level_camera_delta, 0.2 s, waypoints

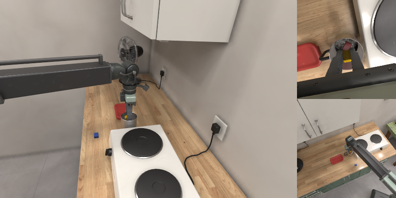R -63 507 730, 1 100 0, 24 -1 -97, 21. Camera 610, 4 48 88, 100 -8 0

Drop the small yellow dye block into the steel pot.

R500508500500500500494
